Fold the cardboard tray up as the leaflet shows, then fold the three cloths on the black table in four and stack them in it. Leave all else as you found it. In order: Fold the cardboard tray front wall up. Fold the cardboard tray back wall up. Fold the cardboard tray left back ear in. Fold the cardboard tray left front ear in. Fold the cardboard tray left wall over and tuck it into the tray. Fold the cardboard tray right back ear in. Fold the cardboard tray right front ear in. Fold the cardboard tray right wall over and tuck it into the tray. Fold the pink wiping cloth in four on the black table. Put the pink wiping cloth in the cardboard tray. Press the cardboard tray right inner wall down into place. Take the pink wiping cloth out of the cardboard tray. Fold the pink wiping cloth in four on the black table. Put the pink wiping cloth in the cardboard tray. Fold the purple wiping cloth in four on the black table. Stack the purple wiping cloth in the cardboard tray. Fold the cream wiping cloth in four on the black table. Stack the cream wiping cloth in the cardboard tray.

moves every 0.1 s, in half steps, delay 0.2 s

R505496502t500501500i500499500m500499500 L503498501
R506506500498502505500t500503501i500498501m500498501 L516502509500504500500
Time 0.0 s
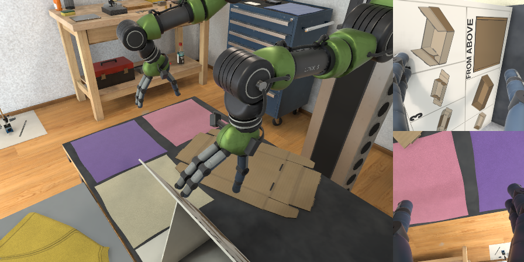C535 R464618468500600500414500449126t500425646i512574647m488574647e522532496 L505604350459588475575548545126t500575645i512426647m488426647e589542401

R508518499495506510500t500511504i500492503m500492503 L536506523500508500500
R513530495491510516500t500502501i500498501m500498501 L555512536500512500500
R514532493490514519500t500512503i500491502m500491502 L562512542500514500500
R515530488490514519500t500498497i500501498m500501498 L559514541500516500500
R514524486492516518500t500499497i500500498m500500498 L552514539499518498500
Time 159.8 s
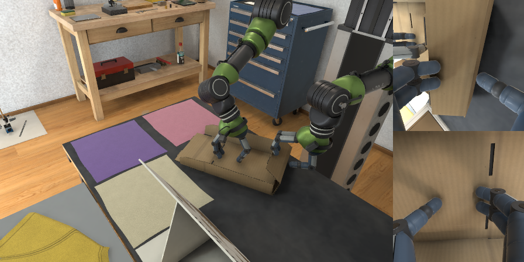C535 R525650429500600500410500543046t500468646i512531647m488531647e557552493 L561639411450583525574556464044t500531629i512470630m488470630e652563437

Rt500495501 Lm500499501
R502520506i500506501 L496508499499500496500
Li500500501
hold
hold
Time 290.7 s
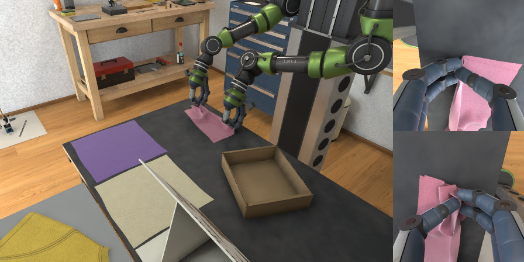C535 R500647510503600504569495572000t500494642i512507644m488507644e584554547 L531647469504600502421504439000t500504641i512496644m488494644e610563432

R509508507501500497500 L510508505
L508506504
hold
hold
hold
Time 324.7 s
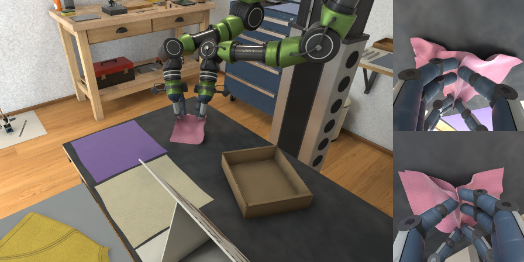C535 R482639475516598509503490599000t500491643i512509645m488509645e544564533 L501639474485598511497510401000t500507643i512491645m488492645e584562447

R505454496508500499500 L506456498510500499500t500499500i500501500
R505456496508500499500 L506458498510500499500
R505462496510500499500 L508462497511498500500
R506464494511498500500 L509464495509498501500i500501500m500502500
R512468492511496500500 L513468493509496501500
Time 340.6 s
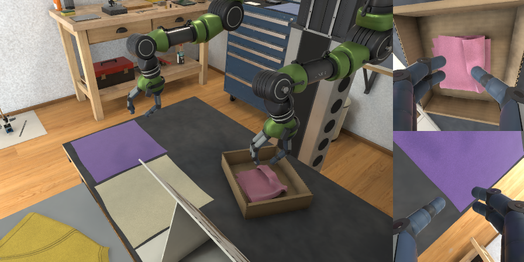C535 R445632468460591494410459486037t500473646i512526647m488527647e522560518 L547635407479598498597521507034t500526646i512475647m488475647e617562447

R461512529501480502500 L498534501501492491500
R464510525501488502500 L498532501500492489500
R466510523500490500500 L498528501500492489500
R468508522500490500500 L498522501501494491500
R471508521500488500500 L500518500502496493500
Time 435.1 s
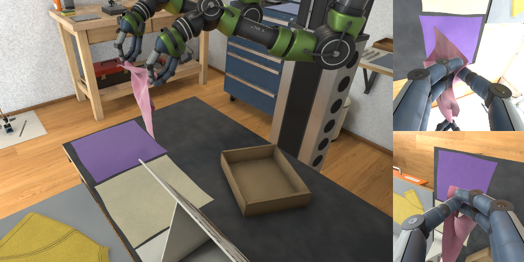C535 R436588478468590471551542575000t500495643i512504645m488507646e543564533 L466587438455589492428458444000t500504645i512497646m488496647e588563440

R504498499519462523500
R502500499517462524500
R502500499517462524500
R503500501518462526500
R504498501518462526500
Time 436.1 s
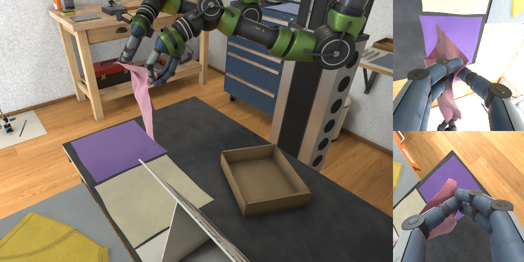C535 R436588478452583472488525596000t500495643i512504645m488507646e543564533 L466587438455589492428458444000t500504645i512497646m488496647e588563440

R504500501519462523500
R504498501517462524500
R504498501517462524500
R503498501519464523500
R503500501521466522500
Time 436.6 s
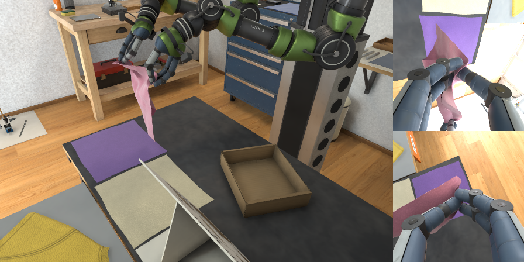C535 R436588478446578469458507590000t500495643i512504645m488507646e541563532 L466587438455589492428458444000t500504645i512497646m488496647e588563440

R503500501524466521500
R504498499526468520500
R502498499526468518500
R502498499526470518500
R503498501526470518500
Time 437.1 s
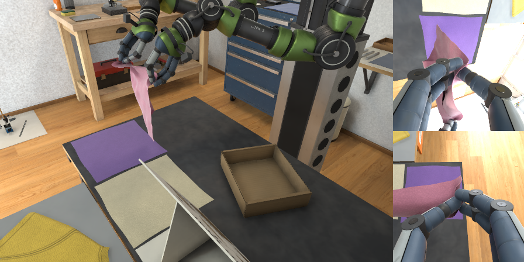C535 R436588478442574466436485575000t500495643i512504645m488507646e539563532 L466587438455589492428458444000t500504645i512497646m488496647e588563440

R504498501526470520500
R504498501526468520500
R504498499526468518500
R502498499526468518500
R502498499526470518500
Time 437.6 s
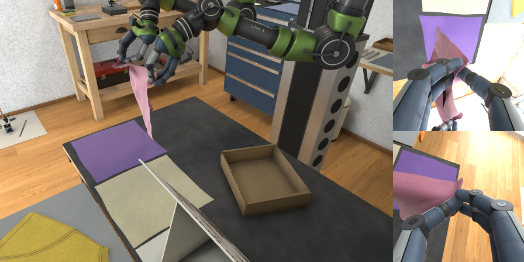C535 R436588478439572466425462554000t500495643i512504645m488507646e537563531 L466587438455589492428458444000t500504645i512497646m488496647e588563440

R503500501526470520500
R503500501526470520500
R503500501526468520500
R503498501526468518500
R502498499526468518500
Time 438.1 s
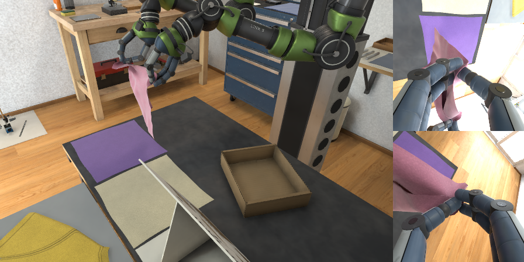C535 R436588478437569465422443527000t500495643i512504645m488507646e536563530 L466587438455589492428458444000t500504645i512497646m488496647e588563440

R503498501526470518500
R503498501526470520500
R503498501526470520500
R503498501526470520500
R503500501526470520500t500505498i500496499m500494498
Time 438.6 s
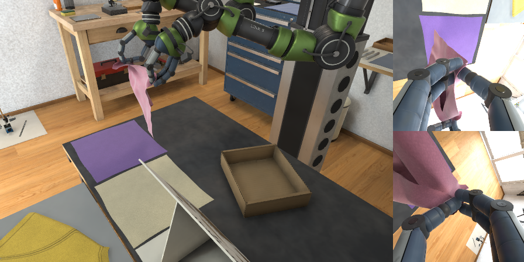C535 R436588478436567463429430496000t500495643i512504645m488507646e536563530 L466587438455589492428458444000t500504645i512497646m488496647e588563440

R503500501526470518500t500507497i500495498m500492497
R501500502517478513500t500509496i500493497m500491496
R501498502511490507500t500511494i500492496m500489495
Rt500512494i500491496m500488495
Rt500513493i500491495m500487494
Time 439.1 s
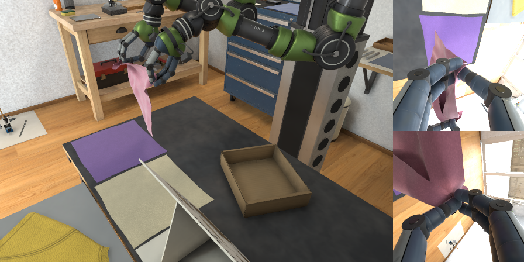C535 R436588478435565460443424469000t500496643i512503645m488507646e537563530 L466587438455589492428458444000t500504645i512497646m488496647e588563440

hold
hold
hold
hold
hold
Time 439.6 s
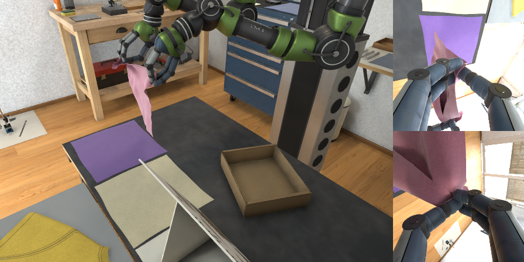C535 R436588478435565461444424467000t500497643i512502644m488506646e537563530 L466587438455589492428458444000t500504645i512497646m488496647e588563440

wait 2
R503500501501498502500
R504500499508492506500
R507500495516484509500
R508498493522478513500
R508498493524476515500
R508498493525476517500
R506498494525476517500
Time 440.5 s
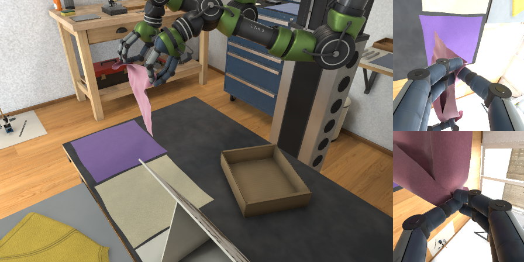C535 R437588478435565461450424457000t500497643i512502644m488506646e538563530 L466587438455589492428458444000t500504645i512497646m488496647e588563440

R505500496527472516500
R504498499529470515500t500510495i500493497m500489495
R504498499531470515500t500505498i500497499m500493497
R502498499531470516500t500503499i500498500m500494498
R502498499531470516500t500506498i500496499m500492497
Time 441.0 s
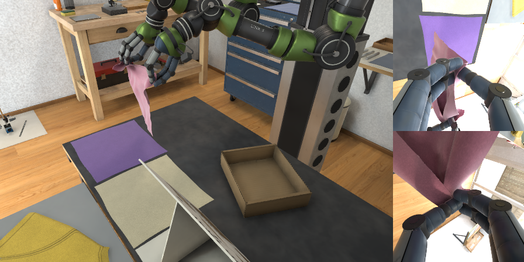C535 R438588476435565460470430435000t500497643i512502644m488506646e539563530 L466587438455589492428458444000t500504645i512497646m488496647e588563440

R502500499531468516500t500508496i500494497m500491496
R503498501531468516500t500510495i500492496m500489495
R503498501531468516500t500511494i500490495m500487494
R503498501531470516500t500513493i500489495m500486494
R503500501531470516500
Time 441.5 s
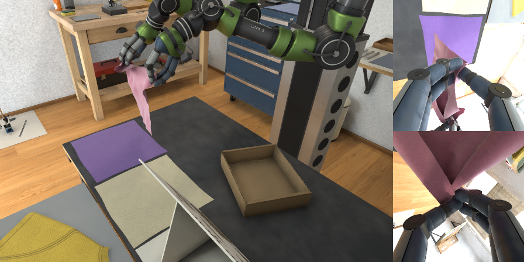C535 R438588476437567461495446416000t500497643i512503645m488507646e541563531 L466587438455589492428458444000t500504645i512497646m488496647e588563440

R503500501531470516500i500490495
R503500501531468516500
R503498501531468516500
R503498501531468516500
R503498501531468516500
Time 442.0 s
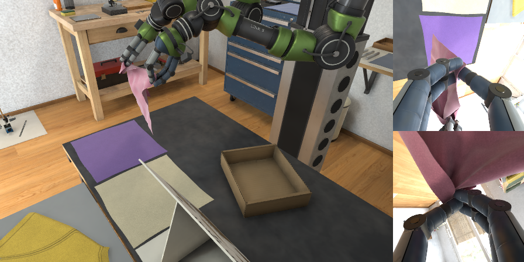C535 R438588476438569462521467408000t500497643i512503645m488507646e543564532 L466587438455589492428458444000t500504645i512497646m488496647e588563440

R501500502529468515500
R501500502529468515500
R499500503528470513500m500485493
R501500504527470511500i500488494
R501500504527468511500
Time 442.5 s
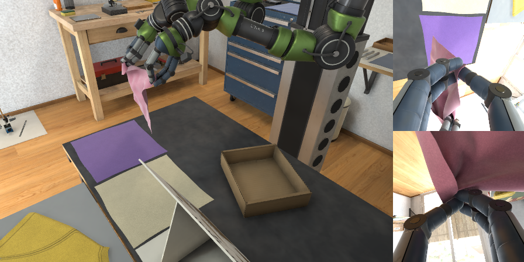C535 R438588476439570463545492411000t500498642i512503645m488507646e546564534 L466587438455589492428458444000t500504645i512497646m488496648e588563440

R499500504527468511500
R499500504527468511500
R499500504526468512500
R499498503526468512500
R499500503526466512500
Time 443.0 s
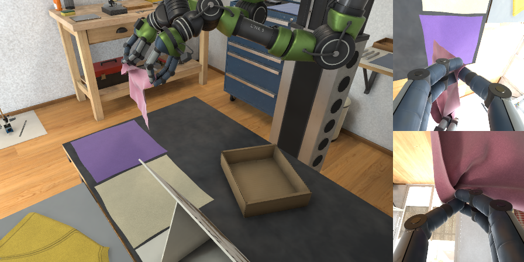C535 R438588476442573464564513425000t500499642i512504645m488507646e548563536 L466587439455589492428458444000t500503645i512497646m488495648e588563440

R499500504527468511500
R500500506527468511500
R500498506527468511500
R498500507527468511500
R498500507527468511500
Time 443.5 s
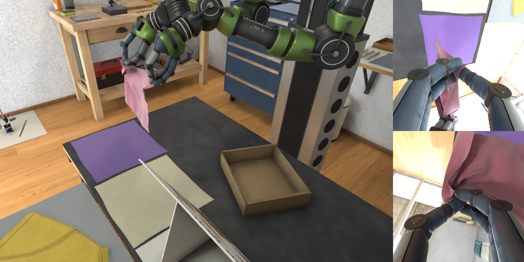C535 R438588476445575464578532446000t500499642i512505646m488507646e550563538 L466587439455589492428458444000t500503645i512497646m488495648e587563440

R496500508527468511500
R497500510527468511500
R497500510528466513500
R497500510526468512500
R497500510518478508500
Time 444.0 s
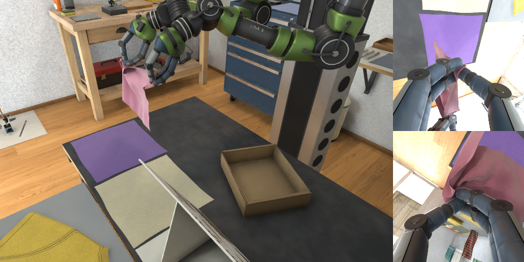C535 R438588476447578467585546473000t500500642i512505646m488507646e552563539 L465587439454589492428458444000t500503645i512497646m488494649e587563440

R497500510510488505500
hold
hold
hold
hold
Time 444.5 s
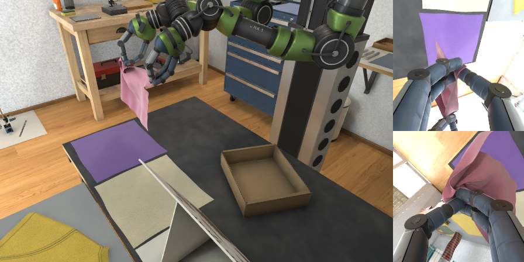C535 R437588476448579467585552491000t500500642i512505646m488507646e553563539 L465587439454589492428458444000t500503645i512497646m488494649e587563441

hold
hold
hold
hold
hold
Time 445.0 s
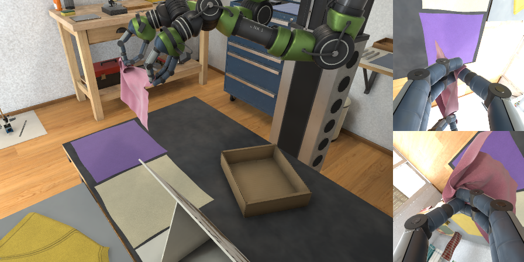C535 R437588476448579467585552491000t500500642i512505646m488507646e554563539 L465587439454589493428458444000t500503645i512497646m488494649e587563441

hold
R503502503
R506500500
R511500494
R510500492
R512502492503500501500
R512502492
R511502494
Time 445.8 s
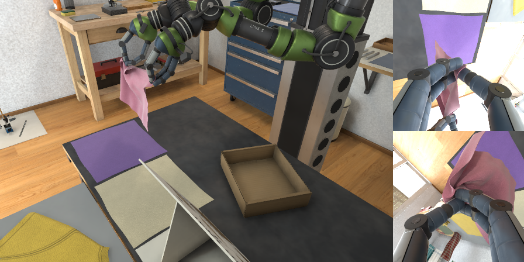C535 R439587474448579468585552492000t500500642i512504646m488507646e554563540 L466587439455589492428458444000t500503645i512497646m488494649e587563440

R506500498
hold
hold
hold
hold
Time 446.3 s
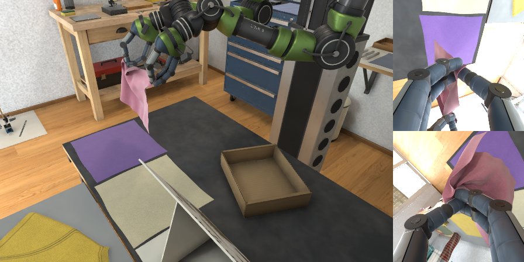C535 R440588473448579468585553492000t500499642i512503645m488507646e554563540 L466587438455589492428458444000t500503645i512497646m488494649e588563440

hold
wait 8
R504514501 L504508499
R504528499499502498500 L504520501497498499500
R506538498 L506528500
R506540500497502499500 L507530502
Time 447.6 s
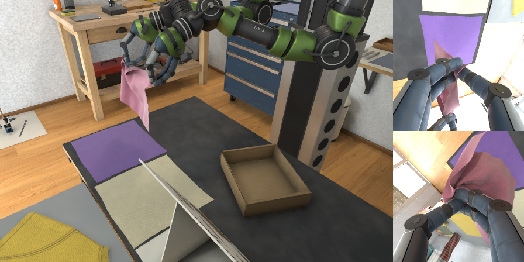C535 R440588473448579468585553492000t500499642i512503645m488507646e554563540 L466587438455589492428458444000t500503645i512497646m488494649e588563440

R509540501497502499500 L507530502497500499500
R509540501 L510530503
R509538501497504499500 L510530503497498499500
R509538501 L510532503497498499500
R511536502497504499500 L510532505497498499500
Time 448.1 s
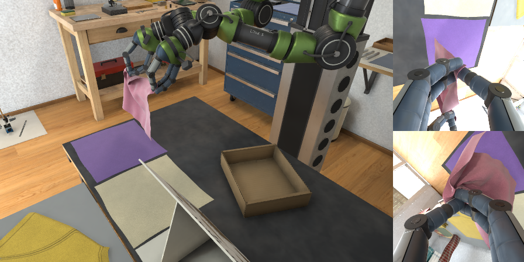C535 R441596473448579468585552491000t500499642i512503645m488507646e554563541 L466594439456589490428458444000t500503645i512497646m488494649e589563440

R511536502497504499500 L515532505496498499500
R515534505497504497500 L517530507
R519534506499504496500 L520530508496498499500
R522534509499506496500 L525530510496498499500
R526534512499506496500 L528532513
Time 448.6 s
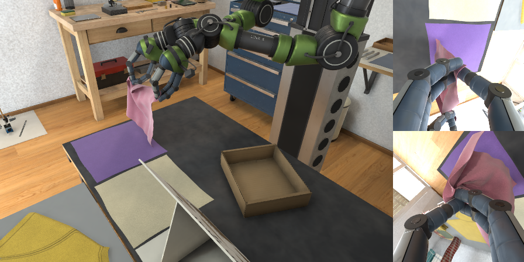C535 R443604473448579469585551488000t500499642i512503645m488507646e555563542 L469601440457589487429457444000t500503645i512497646m488494649e590563441

R526534514496506495500 L531532515496500501500
R528532513 L532532512494500502500
R528532513497504497500 L533532514494498502500
R530534513499504496500 L533532514496498499500
R529534515499506496500 L533532516496498499500
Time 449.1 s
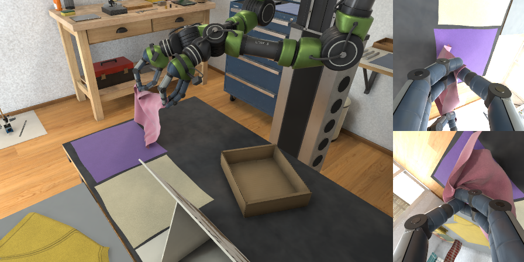C535 R448611475449580469586548484000t500499642i512503645m488507646e557562544 L474608443457589484429456445000t500503645i512497646m488494649e594563440

R529532515499506496500 L533534516496498499500
R529532515496508495500 L535534515
R531532515496508495500 L535534515496498501500
R533534514495508493500 L537536514
R533534516495510493500 L538536516496500499500
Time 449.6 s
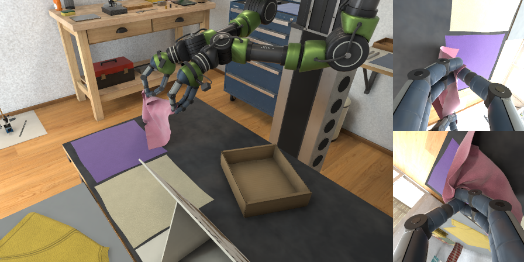C535 R454619478450581470587546480000t500499642i512503645m488507646e560561547 L480615446457588480430454445000t500503645i512497646m488494649e598563439

R535534515497510492500 L538536516
R536534517497510492500 L538536518497498499500
R536534517498510494500 L538536518498498501500
R536534517496510495500 L540536518496498501500
R536532517496510495500 L540536518
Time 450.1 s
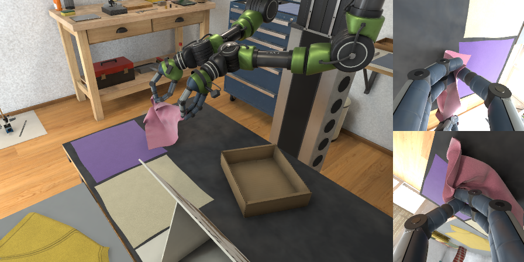C535 R461626481452583471587540472000t500500642i512503645m488507646e561560550 L488623449457588478431452446000t500503645i512497646m488494648e601564438

R536530517495508493500 L540536518496498499500
R536528517497508492500 L540534518
R535526515497510492500 L538532516497498499500
R533524516497512492500t500508496i500491495m500487494 L538530516
R533522516497514491500t500503499i500495498m500492497 L536530517499498496500
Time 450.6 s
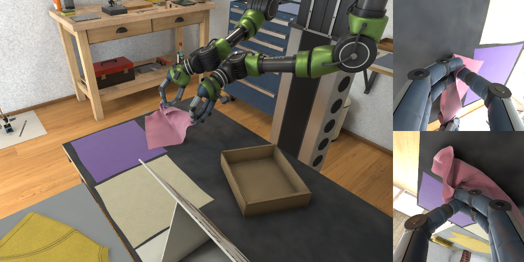C535 R468633485454584472587536465000t500500642i512503645m488507646e562559553 L496631453457587475432450446000t500503645i512497646m488494648e603563437

R531522516496514489500t500501500i500496498m500493497 L536528517
R531520516496514489500 L536528517499498496500
R531520516497514491500 L536526517499498496500
R531518515497514491500 L536526517
R531518515497516491500 L536524517501498496500
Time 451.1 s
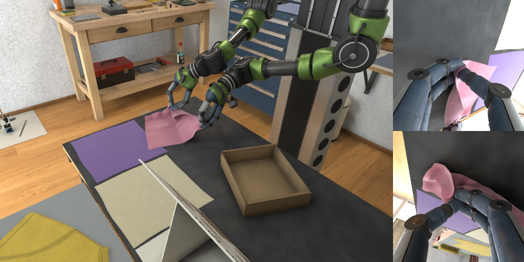C535 R475638488457587474585528456000t500499642i512504646m488507647e562559556 L504638457459587473431451446000t500503645i512497646m488494648e604563436

R529516515496516489500 L533524516500500494500
R528514513498516488500 L533522514
R527512511498514488500 L531518515501498496500
R526510512498516488500 L528516513502498495500
R524510513498516488500 L527514511504498492500
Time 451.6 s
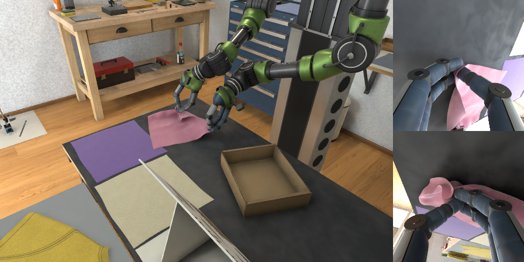C535 R481642492461589476581521445000t500499642i512504646m488507647e562558558 L511643460462588472430453446000t500503645i512497646m488494648e604563436

R521508512500518487500 L525512510505500490500
R520508510500518487500 L525510510507500489500
R520506508499518485500 L522510509507500491500
R517504507499516485500 L520508508507500491500
R512502504500512489500 L515506505
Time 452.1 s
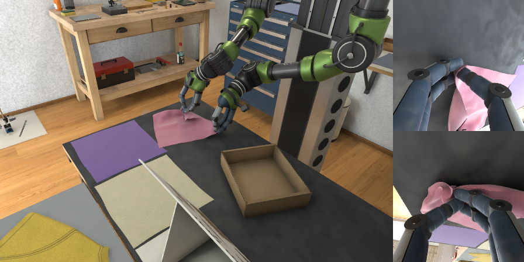C535 R486645494467592480575513435000t500499642i512504645m488507647e561558559 L516647463467591474428458444000t500503645i512497646m488495648e604563435

hold
hold
hold
hold
hold
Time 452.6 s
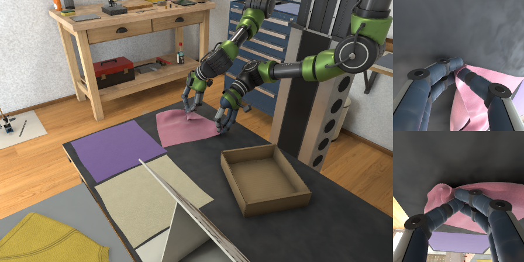C535 R489645495471594482570508429000t500499642i512504645m488507647e561559558 L519648464471593477427463443000t500503645i512497646m488495648e605563435

hold
R500500500 L499500498
hold
hold
R500498500
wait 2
R515496512499506498500
R529492522498514494500
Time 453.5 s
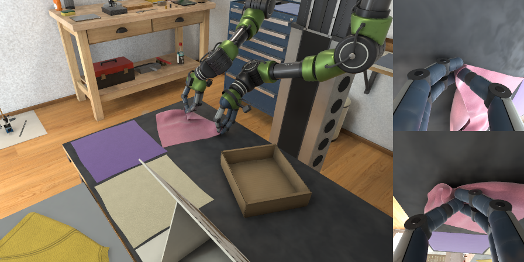C535 R488645495471594482570508429000t500499642i512504645m488507647e561559558 L519648464471593477427463443000t500503645i512497646m488495648e605563435

R538492529497520492500
R538490529497522491500
R533492527499522490500
R527492522499522490500
R523494517499522490500
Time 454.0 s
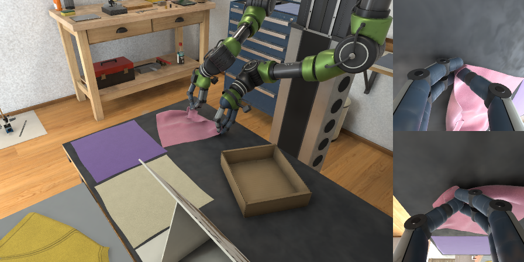C535 R494644500474595484562504422000t500498642i512504645m488507647e562557561 L519648464471593477427463443000t500503645i512497646m488495648e605563435

R520496514499522490500
R513496508499522490500
R508498506499522490500i500496498
R505498502t500499500i500499499m500496498
Rt500494502i500504501m500501499
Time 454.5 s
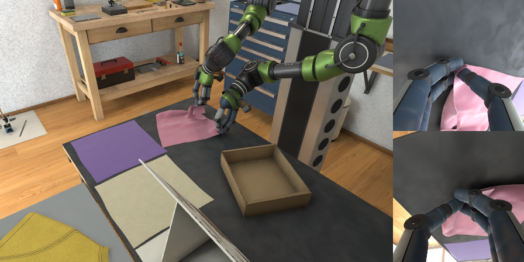C535 R499643504478597487549499413000t500498643i512503645m488507647e563557563 L519648464471593477427463443000t500503645i512497646m488495648e605563435

Rt500490503i500508501m500505500
Rt500490503i500508501m500505500
hold
hold
Rt500499500
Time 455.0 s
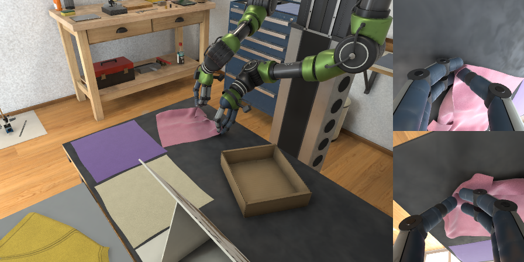C535 R499643504480597487544497410005t500488645i512510646m488511647e563557561 L519648464471593477427463443000t500503645i512497646m488495648e605563435

R500498500500502500500t500496500i500504500m500504500
R500498500500504500500
R501498502498506501500
R501498502497506499500t500495500i500505500m500505500
R499498504497506499500t500496500
R499496503499506498500t500494500i500507500m500506500
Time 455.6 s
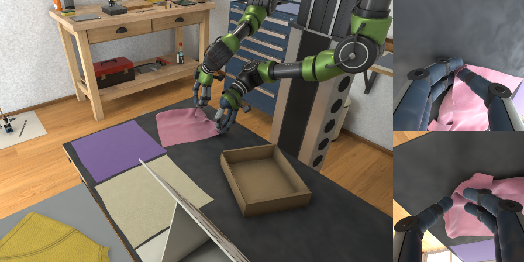C535 R499643504480597487543497410014t500484646i512515646m488515647e563557561 L519648464471593477427463443000t500503645i512497646m488495648e605563435

R498496505500508500500t500497500i500504500m500503500
R498496505500508500500t500493500i500507500m500507500
R498496505498508501500
R498492505492514501500
R498490505486522503500
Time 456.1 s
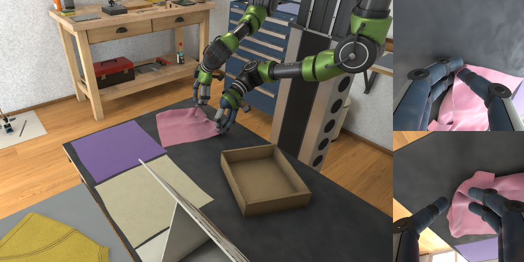C535 R498642505480597488538496408028t500477646i512522646m488522647e564557560 L519648464471593477427463443000t500503645i512497646m488495648e605563435

R498486507483530506500
R498484507483532506500
R496478506481532507500
R494474506481532507500
R494470506481532507500
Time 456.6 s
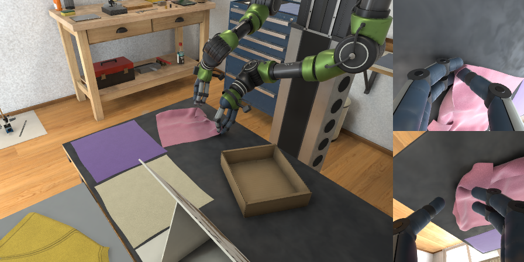C535 R497640506475595482523488403036t500473646i512526646m488526647e567556561 L519648464471593477427463443000t500503645i512497646m488495648e605563435

R494466506483532506500i500501500m500501500
R493462509483530506500
R493460509483530506500
R491458510481532507500
R492460507483530506500
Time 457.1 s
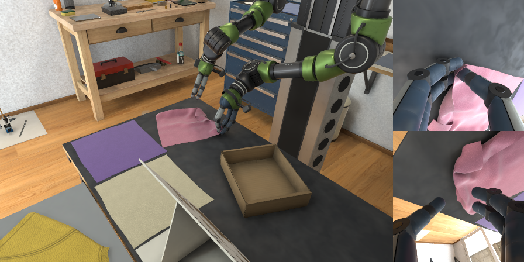C535 R496634507466591477500475403037t500473646i512526646m488527647e573554562 L519648464471593477427463443000t500503645i512497646m488495648e605563435

R494472506487522505500
R496484501
hold
hold
hold
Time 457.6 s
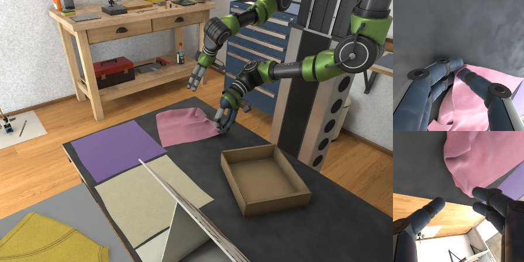C535 R494626509458587474483464408037t500473646i512527646m488527647e578552562 L519648464471593477427463443000t500503645i512497646m488495648e605563435

R510510486494510496500
R519520470488520491500
R524528460485526488500
R524528460483528487500
R523528462483530487500
